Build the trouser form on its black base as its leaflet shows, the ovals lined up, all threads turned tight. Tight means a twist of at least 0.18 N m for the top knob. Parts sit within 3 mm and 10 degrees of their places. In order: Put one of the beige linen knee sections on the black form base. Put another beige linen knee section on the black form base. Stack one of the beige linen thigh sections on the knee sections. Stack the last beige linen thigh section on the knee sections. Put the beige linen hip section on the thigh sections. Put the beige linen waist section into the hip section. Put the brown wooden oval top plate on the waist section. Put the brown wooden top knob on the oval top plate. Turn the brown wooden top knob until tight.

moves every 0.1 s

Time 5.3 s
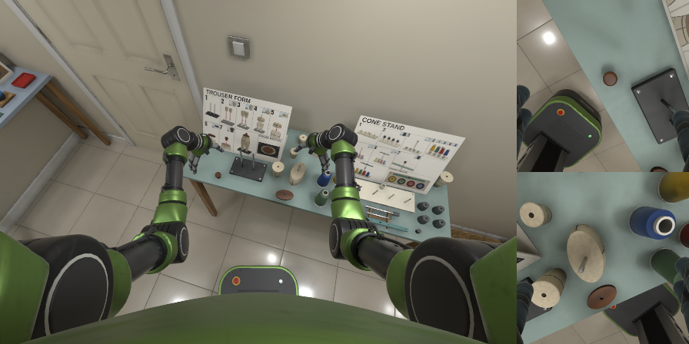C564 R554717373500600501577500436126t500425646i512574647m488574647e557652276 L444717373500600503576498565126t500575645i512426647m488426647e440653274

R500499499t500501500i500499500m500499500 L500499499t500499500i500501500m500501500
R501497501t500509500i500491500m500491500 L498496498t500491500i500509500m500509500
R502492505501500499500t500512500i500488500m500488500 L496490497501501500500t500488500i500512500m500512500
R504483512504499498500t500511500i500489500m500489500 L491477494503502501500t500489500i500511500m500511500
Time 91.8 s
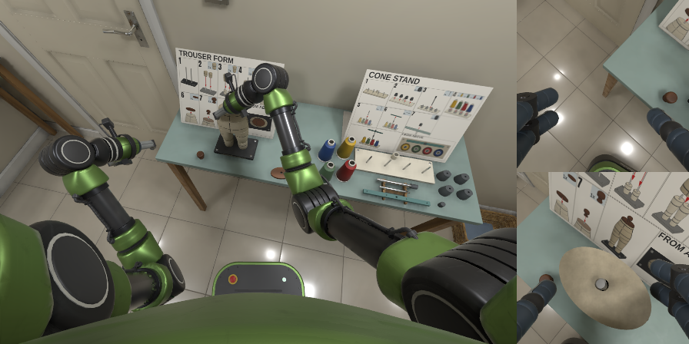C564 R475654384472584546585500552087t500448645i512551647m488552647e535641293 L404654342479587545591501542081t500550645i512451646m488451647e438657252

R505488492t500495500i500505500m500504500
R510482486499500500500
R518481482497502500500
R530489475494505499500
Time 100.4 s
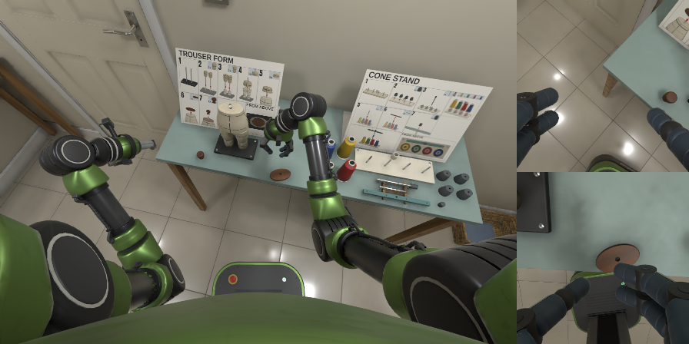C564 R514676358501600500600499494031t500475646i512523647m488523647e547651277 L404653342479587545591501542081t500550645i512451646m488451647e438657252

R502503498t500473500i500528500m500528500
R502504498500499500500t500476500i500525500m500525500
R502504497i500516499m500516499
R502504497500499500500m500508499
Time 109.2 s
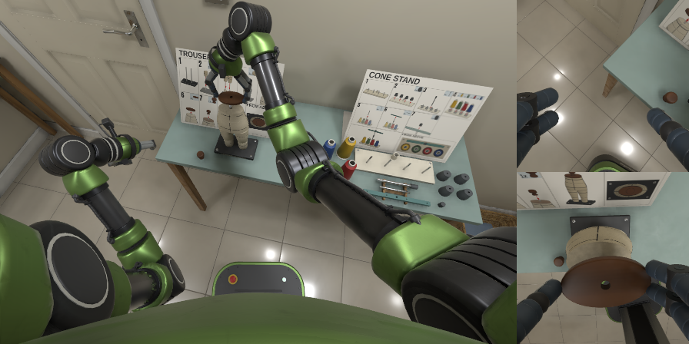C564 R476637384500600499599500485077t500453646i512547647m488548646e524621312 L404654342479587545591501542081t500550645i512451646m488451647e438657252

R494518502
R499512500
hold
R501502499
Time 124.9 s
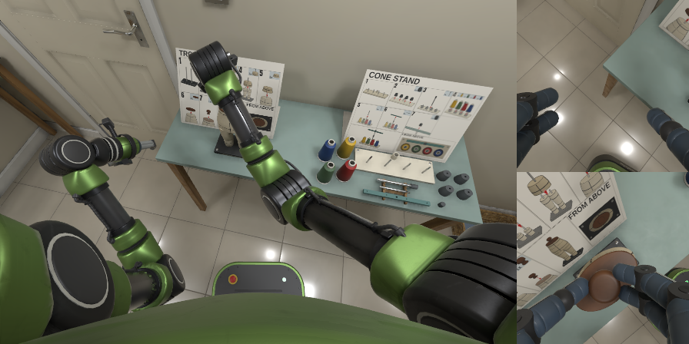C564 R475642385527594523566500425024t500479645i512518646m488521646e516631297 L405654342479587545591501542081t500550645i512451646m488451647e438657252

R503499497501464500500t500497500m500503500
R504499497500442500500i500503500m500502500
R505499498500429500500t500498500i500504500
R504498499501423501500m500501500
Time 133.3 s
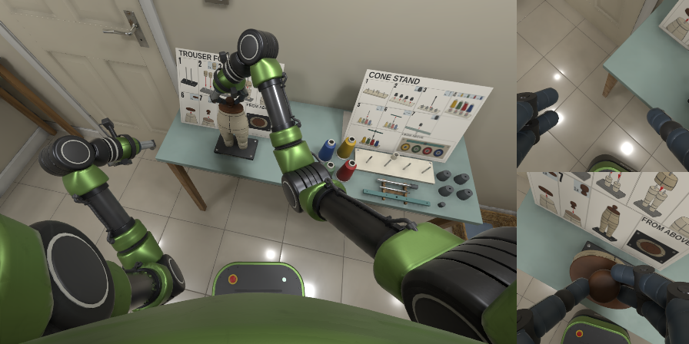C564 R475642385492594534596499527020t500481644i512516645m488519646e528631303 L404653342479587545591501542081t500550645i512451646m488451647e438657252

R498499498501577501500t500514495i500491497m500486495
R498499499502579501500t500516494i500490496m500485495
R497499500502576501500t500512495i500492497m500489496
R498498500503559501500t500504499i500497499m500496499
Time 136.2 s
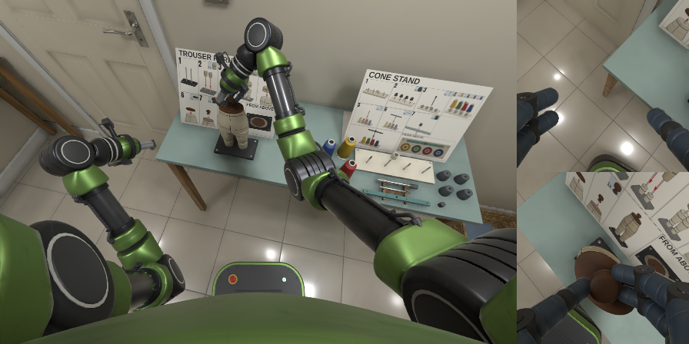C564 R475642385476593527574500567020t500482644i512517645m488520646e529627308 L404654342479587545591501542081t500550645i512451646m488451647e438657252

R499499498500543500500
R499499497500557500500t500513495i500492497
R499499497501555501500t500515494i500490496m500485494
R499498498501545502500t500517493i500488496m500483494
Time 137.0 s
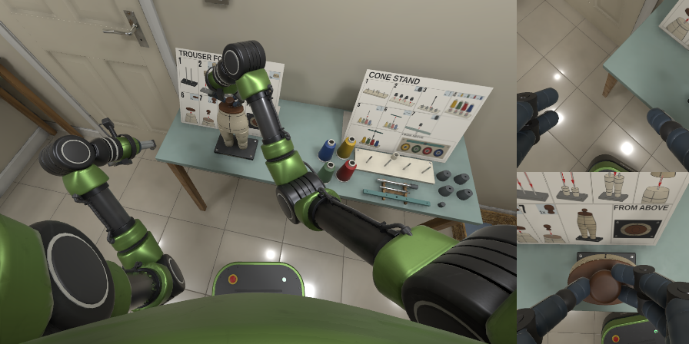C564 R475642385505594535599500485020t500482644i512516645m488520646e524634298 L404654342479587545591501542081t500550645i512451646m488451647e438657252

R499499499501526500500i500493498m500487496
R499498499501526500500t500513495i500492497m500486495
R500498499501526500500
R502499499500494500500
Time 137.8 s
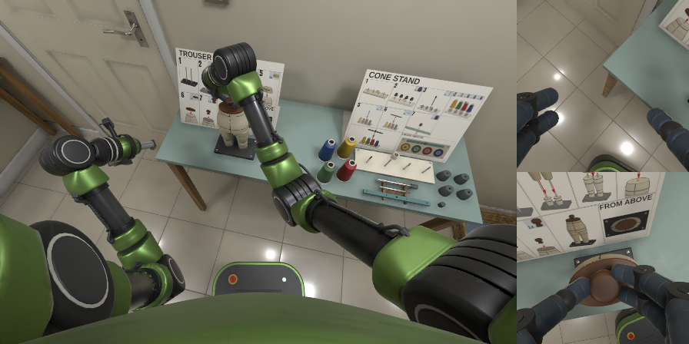C564 R475642385512594533595500468020t500481644i512516645m488519646e522634297 L404653342479587545591501542081t500550645i512451646m488451647e438657252

hold
R500498499500503500500t500515494i500490496m500485494
R500498499501507501500t500517493i500489496m500483494
R500497499501513501500t500518493i500488496
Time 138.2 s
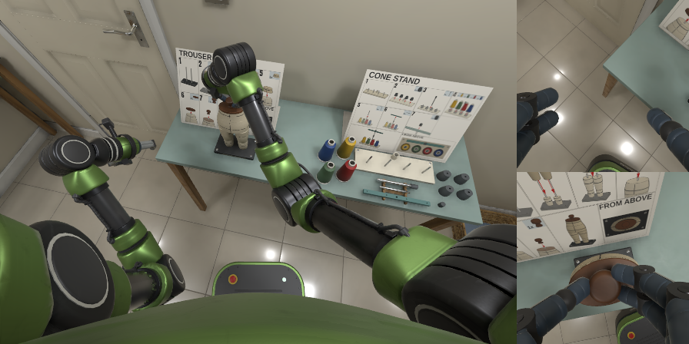C564 R475642385512594533594500466019t500482644i512516645m488519646e522634297 L404654342479587545591501542081t500550645i512451646m488451647e438657252

R500497499501518500500t500516494i500489496
R500497499501518500500
R500498499501515500500
R500498499501510500500
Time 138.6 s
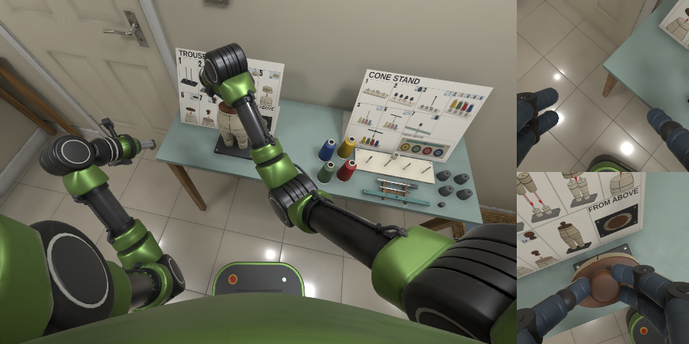C564 R475642385518593531587500450019t500482644i512516645m488519646e520634296 L404654342479587545591501542081t500550645i512451646m488451647e438657252

hold
hold
Rt500519492i500487495m500481493
Rt500521491i500485494m500479492
Rt500524489i500483493m500477490
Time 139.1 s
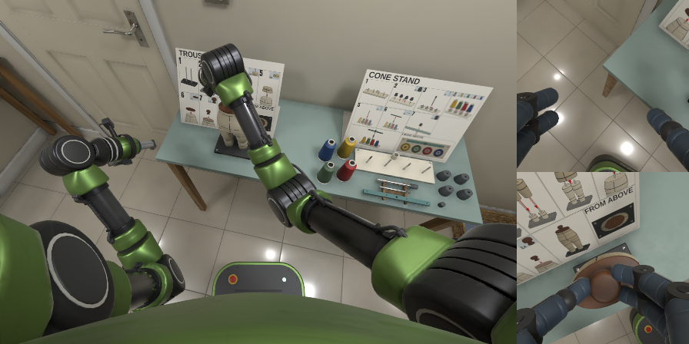C564 R475642385520593530584500446019t500482644i512516645m488519646e519633296 L404654342479587545591501542081t500550645i512451646m488451647e438657252

R501498499500501501500
R501498499500505501500
R501498499500510500500t500523489
R500498499500518500500
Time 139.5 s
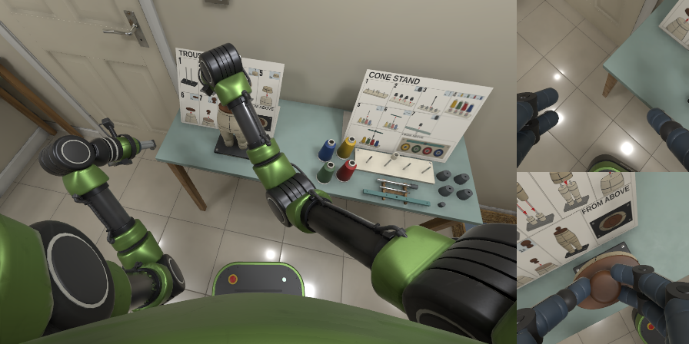C564 R475642385521593529580500441018t500482644i512515645m488519646e519633296 L404654342479587545591501542081t500550645i512451646m488451647e438657252

R500498499500524500500
R500498500501524500500
R500498500501521500500
hold
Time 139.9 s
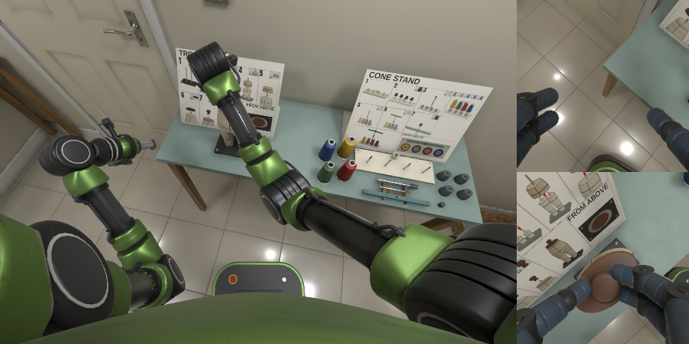C564 R475642385528593523564500423018t500482644i512515645m488519646e516631297 L404654342479587545591501542081t500550645i512451646m488451647e438657252

hold
hold
hold
R501498499500501500500
hold
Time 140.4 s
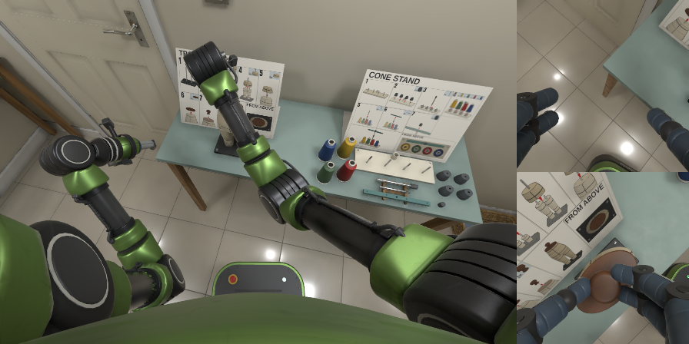C564 R475641385529593522561500421018t500482644i512515645m488519646e514630297 L404654342479587545591501542081t500550645i512451646m488451647e438657252

hold
R501499499t500518493i500488495m500482493
R502500499501498500500t500506498i500496499m500494498
R502500498501489500500t500499500i500501500m500501500
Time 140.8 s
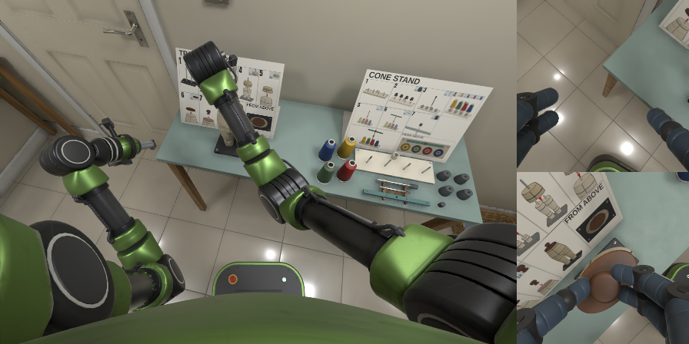C564 R475642385529593522561500421020t500481645i512516646m488520646e514630297 L404654342479587545591501542081t500550645i512451646m488451647e438657252

R502500498500476500500t500498500i500502500m500502500
R503500497500457500500t500497500i500503500m500503500
R504500497500440500500t500497500i500503500m500504500
R505500497500429501500i500503500m500503500
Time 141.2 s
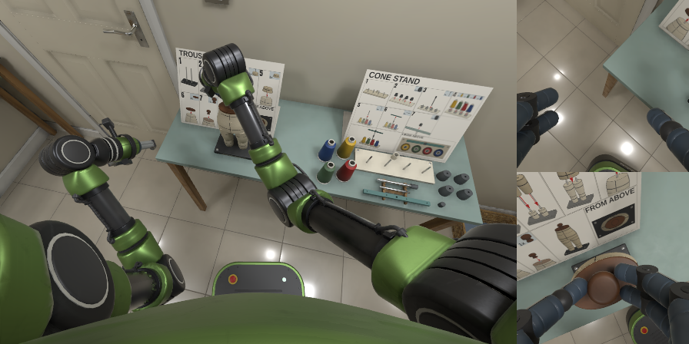C564 R475642385517593532591499458027t500477645i512519646m488523646e520633296 L405654342479587545591500542081t500550645i512451646m488451647e438657252

R504499498500423501500t500498500m500501500
R503498499500421502500
R503498500500422502500t500498501i500497501m500496501
R503497500499433502500m500489501
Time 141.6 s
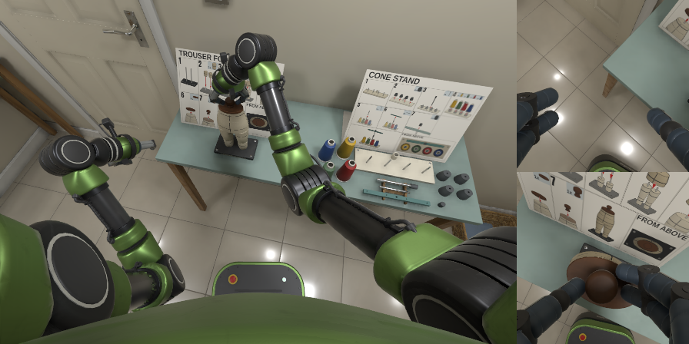C564 R475642385488593534592498539029t500475645i512520646m488522647e528632302 L404654342479587545591501542081t500550645i512451646m488451647e438657252

R502497500499447502500m500490500
R502498499499467502500i500495500m500493499
R501498498t500502500i500499500m500497499
Rt500507498i500496499m500494498
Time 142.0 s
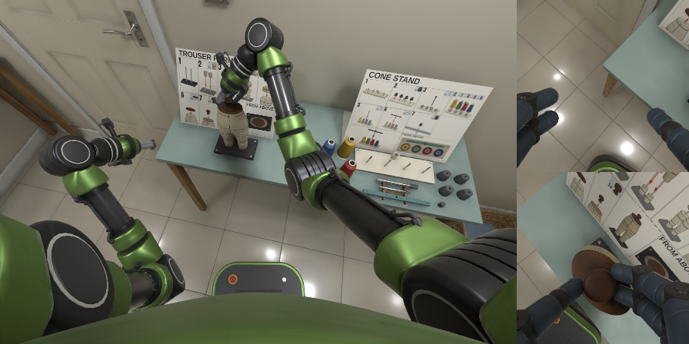C564 R475642385475593526572500570024t500475646i512516647m488516647e529626309 L404654342479587545591501542081t500550645i512451646m488451647e438657252

Rt500513496i500493497m500491496
R501499499500499500500t500510497i500494498m500491497
Rt500510497i500493497m500489496
Rt500512496i500492497m500488495
R501499499500502500500t500513496i500491497m500487495
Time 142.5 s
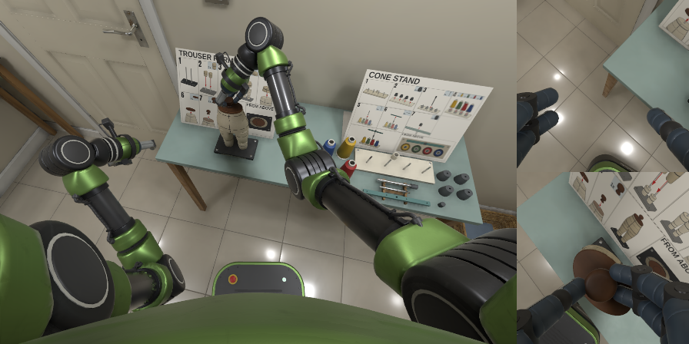C564 R475642385474593525571500571021t500477645i512514646m488515647e529626309 L404654342479587545591501542081t500550645i512451646m488451647e438657252

R501498499500511500500t500514496i500491497m500486495
R500498498500524500500
R499498498500543500500
R498499497500557500500t500514495i500490496m500485494
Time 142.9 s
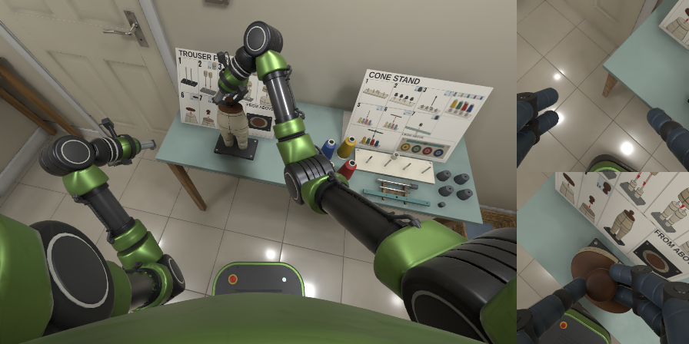C564 R475642385481594530584500554020t500478645i512514646m488516647e529629306 L404654342479587545591501542081t500550645i512451646m488451647e438657252

R498498497501555501500t500513495
R498498498501545501500t500514495
R499498499501535501500t500516494i500488495m500483493
R499498499501529500500t500514495i500489496m500484494
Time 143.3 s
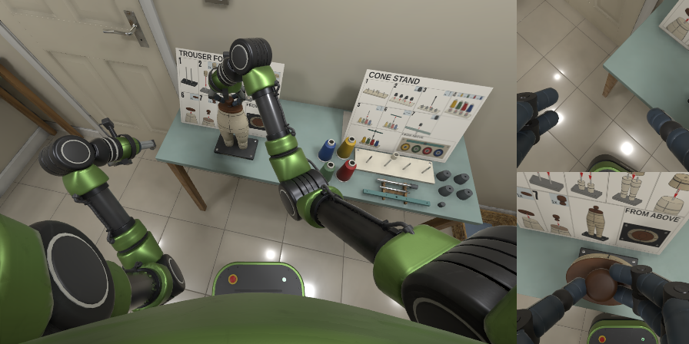C564 R475642385499594535600500502020t500478645i512514646m488516647e526634299 L404654342479587545591501542081t500550645i512451646m488451647e438657252

R500498499501527500500t500513496i500490497m500485495
R500498499501527500500t500514495i500490496m500485494
R500499499501527500500t500516494i500488495m500483493
R499499499501526500500t500518493i500487494m500481492
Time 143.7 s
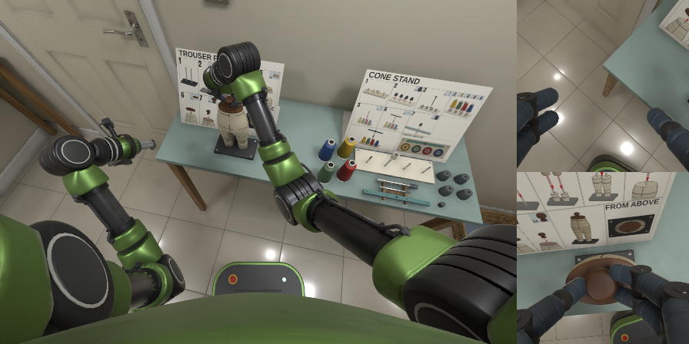C564 R475642385510594534596500473020t500478645i512514646m488515647e523634297 L404654342479587545591501542081t500550645i512451646m488451647e438657252

R499498499501526500500t500513495i500491496m500486494
R499498499501526500500t500513496
R500498499501527500500
R500498499501527500500t500510497i500493498m500489496
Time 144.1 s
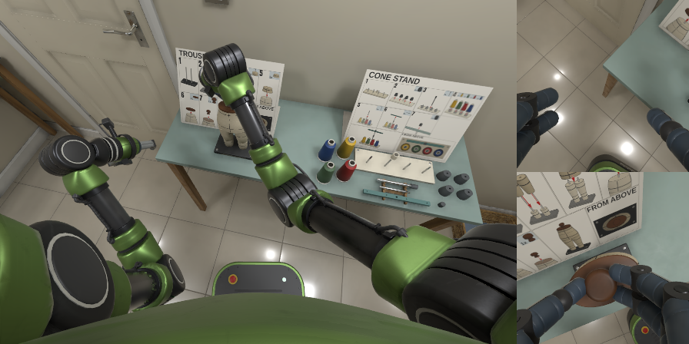C564 R475642385520593530584500446020t500478645i512514646m488515647e519633296 L404654342479587545591501542081t500550645i512451646m488451647e438657252

R500499500501529500500t500504499i500498499m500496499
R500498500500528500500t500499500i500501500m500501500
R500498499500512500500t500498500i500502500m500502500
R501499498500493500500t500497500i500503500m500503500
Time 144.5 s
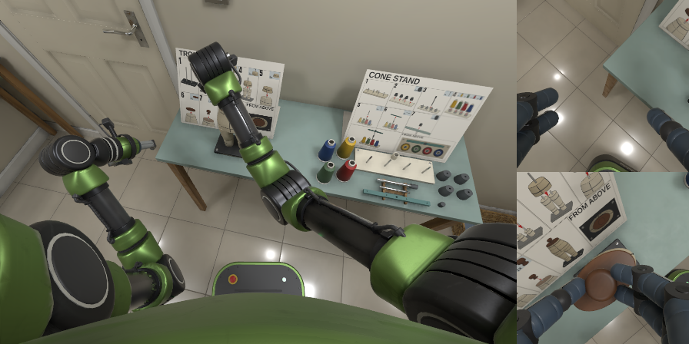C564 R475642385527593523566500425024t500476645i512516646m488518647e516631297 L404654342479587545591501542081t500550645i512451646m488451647e438657252

R502499498501479500500t500496500i500504500m500503500
R503499498501474500500i500509500m500508499
R503499498500473501500t500500501m500508499
R502499499500473501500t500501500i500505500
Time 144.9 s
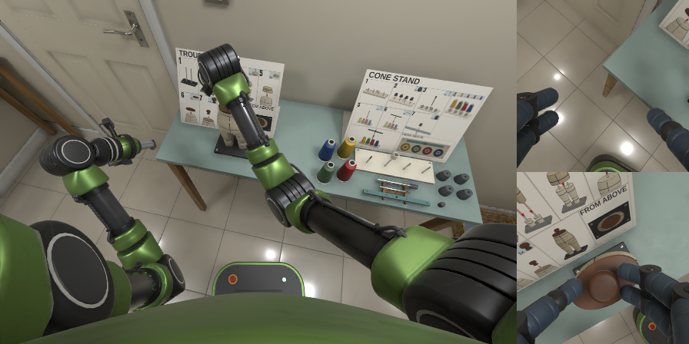C564 R475641385521593530582500443034t500473645i512523646m488524647e519633296 L404654342479587545591501542081t500550645i512451646m488451647e438657252

R501500499500473501500m500502500
R502500499500471500500m500499500
R503500498500457500500
R504499498500442500500
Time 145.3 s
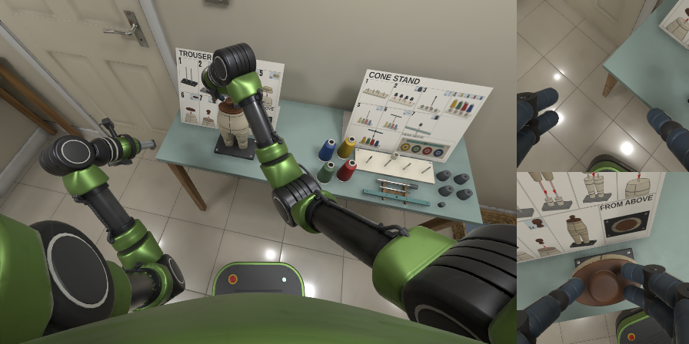C564 R475642385510593535597499474035t500474645i512525646m488526646e523635297 L404654342479587545591500542081t500550645i512451646m488451647e438657252

R505499499500430500500
R504498500500426501500t500504500i500497500m500496500
R503498500499434502500t500511500i500489500m500489500
R502497500499449502500t500511500i500489500m500489500
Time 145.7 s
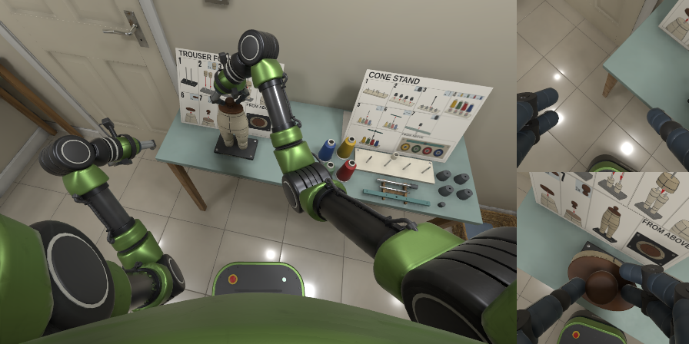C564 R475642385484593532588499547027t500478645i512522646m488522646e528630305 L404653342479587545591501542081t500550645i512451646m488451647e438657252

R501497499499478502500t500501500i500500499m500500499
R501498498499506501500t500506496i500499498m500495497
R500499497499536500500t500514493i500494496m500489495
R499500497500558500500t500509496i500496499m500493498
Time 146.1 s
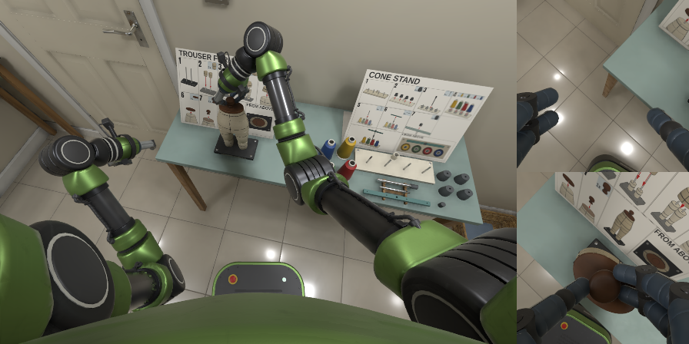C564 R475642385481594530585500553021t500481644i512517645m488520646e529629306 L404654342479587545591501542081t500550645i512451646m488451647e438657252

R498499498500571500500t500505498i500498499m500495498
R497499498501577501500t500506498i500497499m500493498
R497499499501579501500t500509496i500495498m500491497
R497499500502576501500t500508497i500496499m500493498
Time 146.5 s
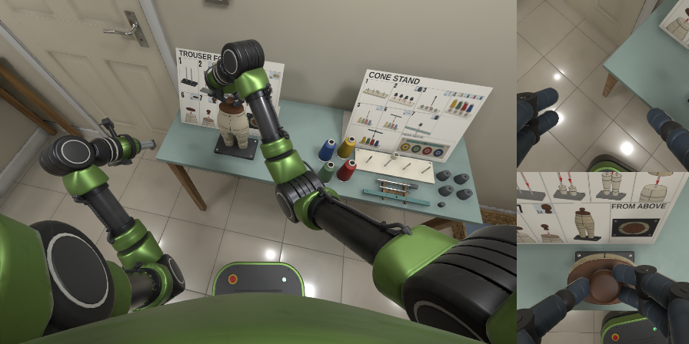C564 R475642385509594533597499476020t500481644i512517645m488520645e523634298 L404654342479587545591501542081t500550645i512451646m488451647e438657252

R498498501503559501500t500503500i500499500m500498500
R499498500503539500500t500499500i500501500m500501500
R500498500502524500500t500498500i500503500m500502500
R501499499501516500500t500497500i500503500m500503500
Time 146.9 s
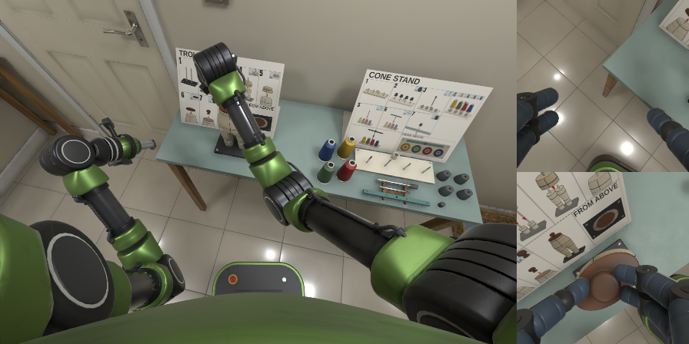C564 R475642385525594525572500430023t500480644i512518645m488521646e517632297 L405654342479587545591501542081t500550645i512451646m488451647e438657252

R501499499501514500500m500502500
R500499499501510500500i500502500m500501500
R500499499501498500500t500498501i500503501m500501500
R501498498500484500500t500497501i500504501
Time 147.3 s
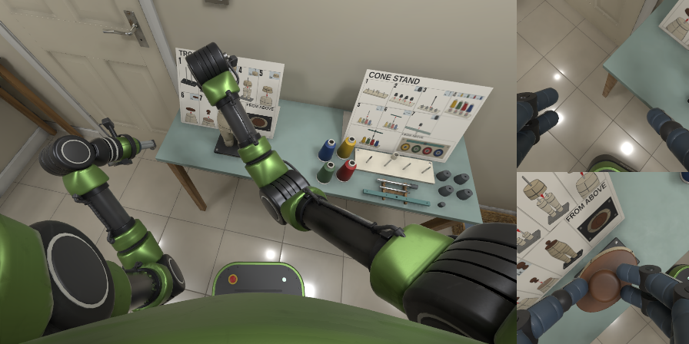C564 R475642385527593523564500423028t500477644i512521645m488523646e515631297 L404654342479587545591501542081t500550645i512451646m488451647e438657252

R503499498500475500500t500497501m500502501
R503499498500472500500i500502501
R503499498500472500500i500502501
R502499499500473500500t500499500
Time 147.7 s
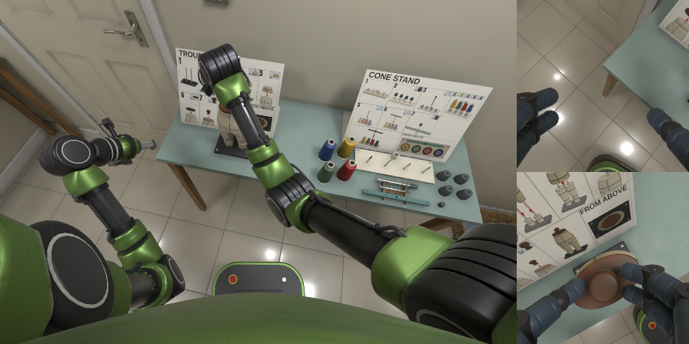C564 R475642385520593529582500443033t500475645i512524646m488525647e519633296 L404653342479587545591501542081t500550645i512451646m488451647e438657252

R501499498500473500500
R502500499500474500500
R502499498500474501500
R503499499500474501500
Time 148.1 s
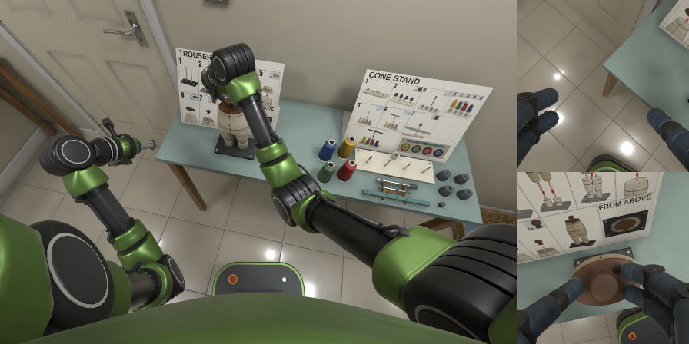C564 R475642385511593534595500470034t500474645i512525647m488525647e523635297 L404654342479587545591500542081t500550645i512451646m488451647e438657252

R503499499500473501500
R502499499500473500500
R502499499500474500500
R502499499500471500500
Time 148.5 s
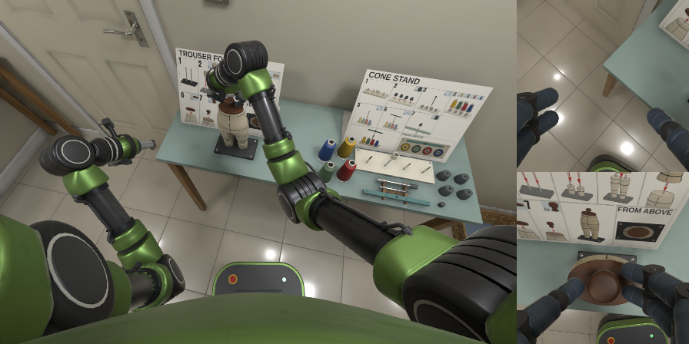C564 R475642385501593536600500499034t500474645i512525647m488525647e526634298 L404654342479587545591501542081t500550645i512451646m488451647e438657252

R503499499500458500500
R504499500500444500500t500504500i500496500m500495500
R504499500499443501500t500512500i500488500m500488500
R503498500499453502500t500506500i500495500m500495500
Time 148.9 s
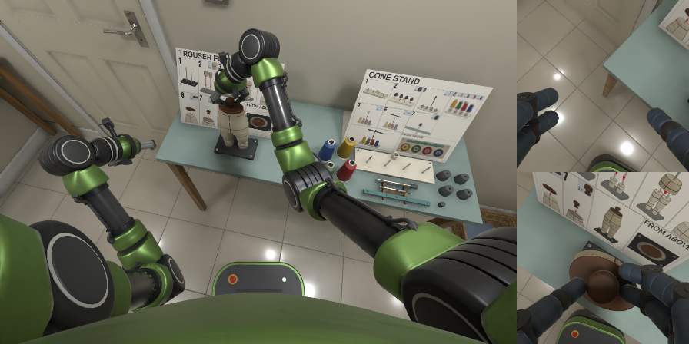C564 R475642385484593532588499548026t500478645i512521647m488521647e529630305 L404654342479587545591501542081t500550645i512451646m488451647e438657252

R501498499499479501500t500505498i500496498m500496498
R501499498500507501500t500511495i500494497m500491496
R499499498500536500500t500519491i500488495m500484493
R499499497500558500500
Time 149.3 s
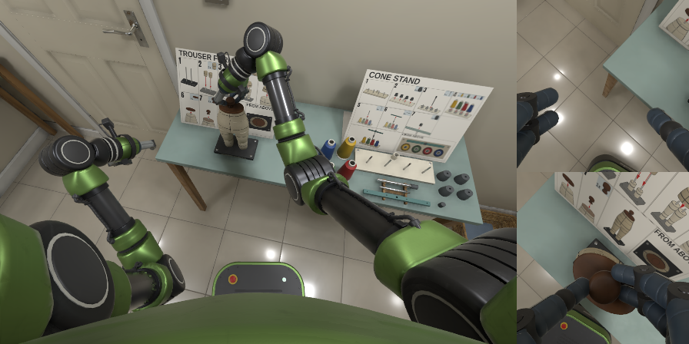C564 R475642385481593530585500553020t500481644i512516645m488520646e529629306 L404654342479587545591501542081t500550645i512451646m488451647e438657252

R498499498500571500500t500518493i500488496m500482494
R498498498501577501500
R497498499501579501500
R497498500502576501500t500513495i500492497m500486496
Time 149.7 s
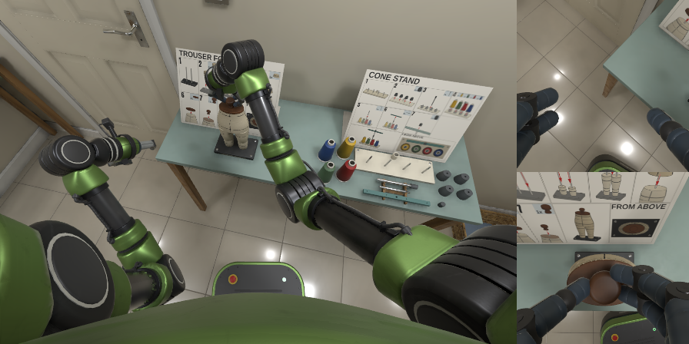C564 R475642385510594533597498477019t500481644i512515645m488519646e523634298 L404654342479587545591501542081t500550645i512451646m488451647e438657252

R498498500503559501500t500505499i500497499m500495499
R499498500503540501500t500499500i500501500m500501500
R500498499503524500500t500498500i500502500m500502500
R500498499502516500500t500497500i500503500m500503500
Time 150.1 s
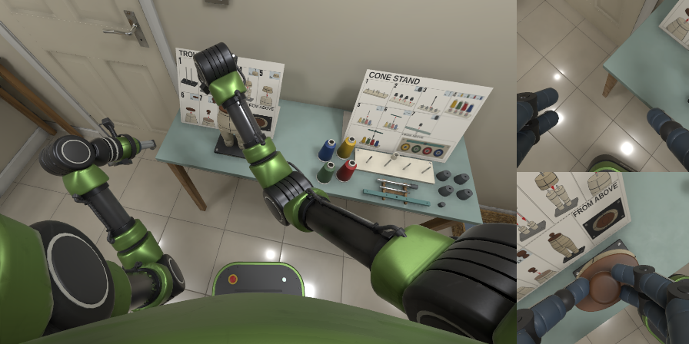C564 R475642385525594525571500430023t500480644i512517645m488522647e517632297 L404654342479587545591501542081t500550645i512451646m488451647e438657252

R500499499501513500500i500503500
R500499499500510500500t500498500
R501499499500498500500t500498500i500505500m500502499
R502499499500481500500t500497501i500505501
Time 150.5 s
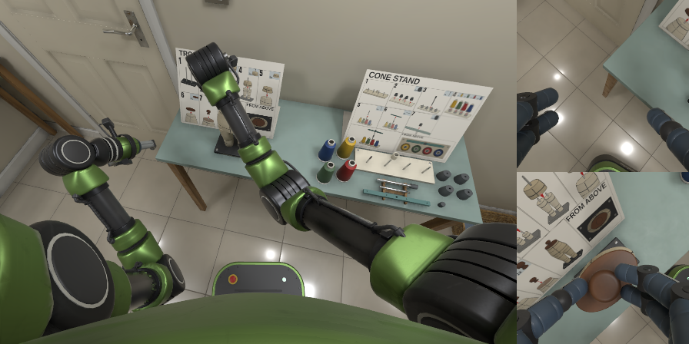C564 R475642385527593523564500423028t500477644i512520645m488524647e515631297 L404654342479587545591501542081t500550645i512451646m488451647e438657252

R504499498500459500500m500501500
R504500497500441500500i500503501
R505499497500429500500t500499500
R504499498501423501500t500499500
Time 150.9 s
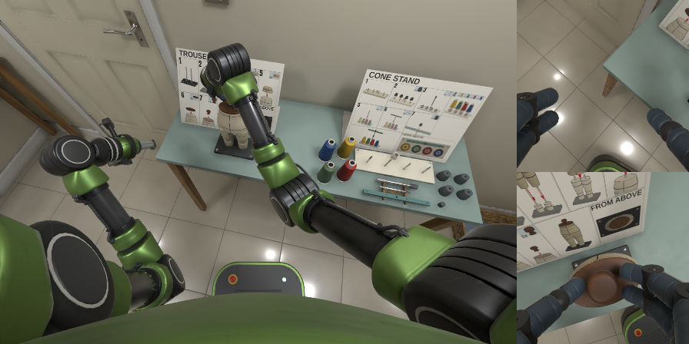C564 R475642385513594533594498466033t500475645i512524646m488525647e522634297 L404653342479587545591501542081t500550645i512451646m488451647e438657252

R503498500500420502500
R503498501500421502500t500504500i500496500m500496500
R502497501500432503500t500512500i500489500m500488500
R502497500500447503500t500505499i500496499m500496499
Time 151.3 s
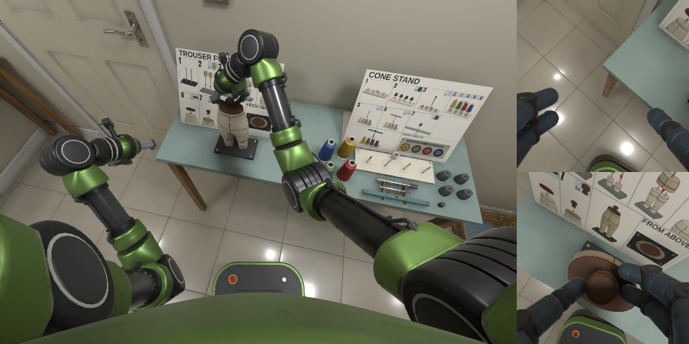C564 R475642385485593532588498547026t500478646i512521647m488521647e528630305 L404654342479587545591501542081t500550645i512451646m488451647e438657252

R502497499499467502500t500511496i500493497m500492497
Rt500517492i500490495m500487494
Rt500517492i500489496m500485494
Rt500518492i500488496m500482493
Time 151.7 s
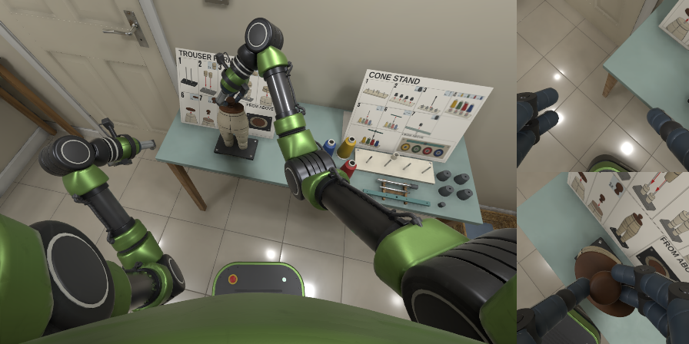C564 R475642385475593526572500570020t500482644i512516644m488520646e529626309 L404654342479587545591501542081t500550645i512451646m488451647e438657252

R501498498500499500500t500517493m500482494
hold
R501498498500501500500t500514495i500491498m500484495
R501498498500511500500t500511497i500494499m500487496
R500498498500524500500
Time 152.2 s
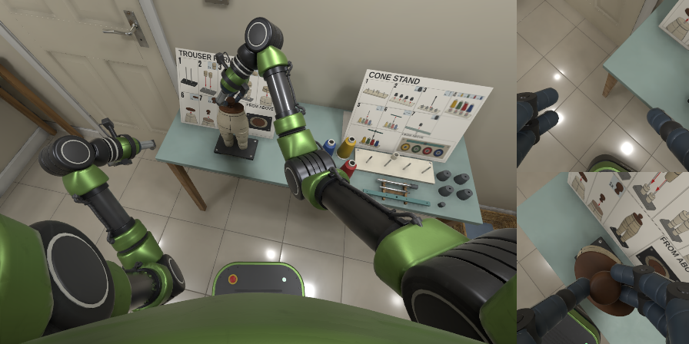C564 R475642385476593526573500568020t500481644i512515645m488520646e529626309 L404654342479587545591501542081t500550645i512451646m488451647e438657252

R499499498500543500500t500512496
R498499498500560500500t500513495i500493497m500486495
R498499498501571500500t500515494i500491497m500484495
R498499498501577501500t500517493i500489496m500483494
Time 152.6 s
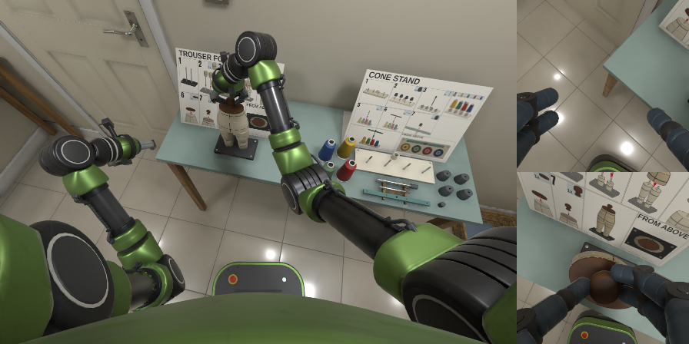C564 R475642385495594534598499519019t500481644i512515645m488520646e527633301 L404653342479587545591501542081t500550645i512451646m488451647e438657252

R498499499502579501500t500518492m500482493
R497499500502576501500t500513495i500492497m500487496
R498498500503559501500t500504499i500497499m500495499
R498498500503539500500t500499500i500501500m500501500
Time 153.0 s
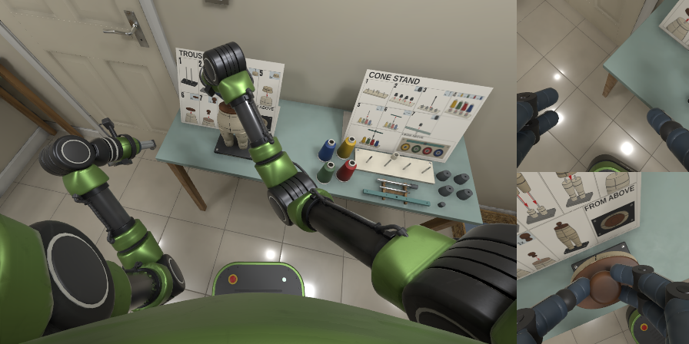C564 R475642385521594527582499442020t500481644i512515645m488520647e519633297 L404654342479587545591501542081t500550645i512451646m488451647e438657252

R500498499503524500500t500498500i500502500m500502500
R500498499502516500500t500497500i500504500m500503500
R501499499501513500500t500496500i500504500m500503500
R500499499500510500500
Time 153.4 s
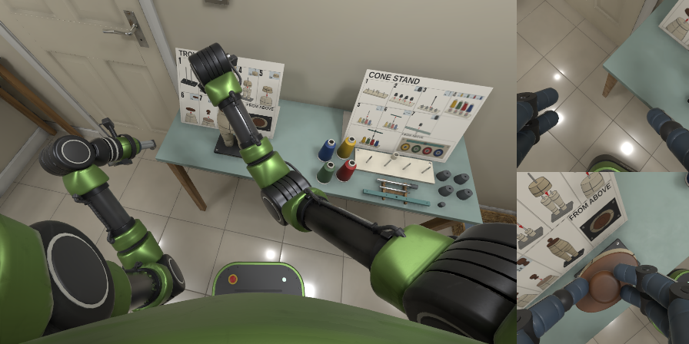C564 R475642385527593524566500425027t500478645i512519645m488523647e516631297 L404653342479587545591501542081t500550645i512451646m488451647e438657252

R501500499500498500500i500505501
R502499498500481500500t500498501
R504500498500459500500i500504501
R504499497500441500500
